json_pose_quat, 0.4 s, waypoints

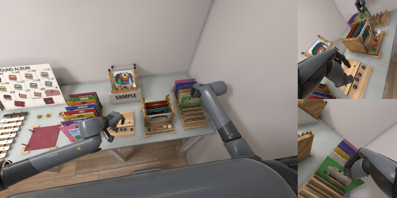R 549 -373 137, 0 -1 -100, 100 2 0, 0, tips 16 42 123, 24 54 125, 6 54 124, -13 40 64. L 406 122 138, 0 -1 -100, -82 57 0, 12, tips 17 -26 123, 25 -67 124, 6 -43 74, -13 -40 66. Base. Head -8 55. Camera 122 -10 776, 57 -8 -82, -14 -99 0
{"right": {"position": [0.549, -0.373, 0.137], "rotation": [0.003, 0.702, 0.713, -0.002], "gripper": 0.000, "thumb": [0.016, 0.042, 0.123], "index": [0.024, 0.054, 0.125], "middle": [0.006, 0.054, 0.124], "ring": [-0.013, 0.040, 0.064]}, "left": {"position": [0.406, 0.122, 0.138], "rotation": [0.002, 0.465, -0.885, 0.003], "gripper": 0.012, "thumb": [0.017, -0.026, 0.123], "index": [0.025, -0.067, 0.124], "middle": [0.006, -0.043, 0.074], "ring": [-0.013, -0.040, 0.066]}, "base": [0.000, 0.000, 0.000], "head": [-0.138, 0.960]}

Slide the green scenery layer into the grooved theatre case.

{"right": {"position": [0.553, -0.369, 0.198], "rotation": [0.015, 0.702, 0.712, 0.012], "thumb": [0.023, 0.078, 0.102], "index": [0.022, 0.033, 0.114], "middle": [0.006, 0.037, 0.113], "ring": [-0.013, 0.040, 0.059]}, "left": {"middle": [0.006, -0.043, 0.075]}}
